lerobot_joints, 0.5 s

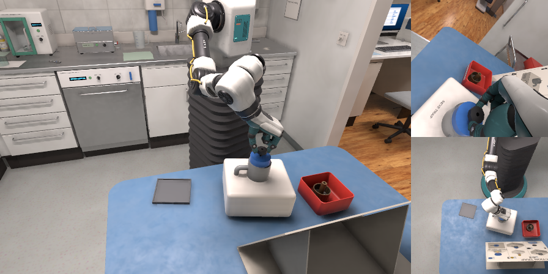R joints 50 24 70 53 -105 -57, 577 -329 199, 0 -1 -100, 47 88 -1, 13, tips 15 28 124, 15 65 125, 6 45 63, -10 43 56, -22 41 51. Torso joints 452. Base. Camera 969 -798 623, -69 47 -55, 55 83 2
{"j1.pos": 50.1, "j2.pos": 24.1, "j3.pos": 70.3, "j4.pos": 53.3, "j5.pos": -104.9, "j6.pos": -56.6, "grip.pos": 13, "thumb_x.pos": 15.3, "thumb_y.pos": 27.7, "thumb_z.pos": 123.8, "index_x.pos": 15.4, "index_y.pos": 65.3, "index_z.pos": 124.9, "middle_x.pos": 6.1, "middle_y.pos": 45.3, "middle_z.pos": 62.7, "ring_x.pos": -10.0, "ring_y.pos": 43.2, "ring_z.pos": 55.7, "little_x.pos": -21.8, "little_y.pos": 41.4, "little_z.pos": 50.8, "t1.pos": 452.0, "forward.pos": 0.0, "left.pos": 0.0, "turn_left.pos": 0.0}

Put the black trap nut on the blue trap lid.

{"j1.pos": 42.9, "j2.pos": 24.6, "j3.pos": 81.5, "j4.pos": 48.2, "j5.pos": -97.8, "j6.pos": -37.9, "grip.pos": 0, "thumb_x.pos": 16.2, "thumb_y.pos": 39.4, "thumb_z.pos": 120.9, "index_x.pos": 17.1, "index_y.pos": 53.2, "index_z.pos": 121.7, "middle_x.pos": 6.1, "middle_y.pos": 45.3, "middle_z.pos": 62.6, "ring_x.pos": -10.4, "ring_y.pos": 42.6, "ring_z.pos": 55.8, "little_x.pos": -21.3, "little_y.pos": 40.9, "little_z.pos": 51.2, "t1.pos": 452.0, "forward.pos": 0.0, "left.pos": 0.0, "turn_left.pos": 0.0}
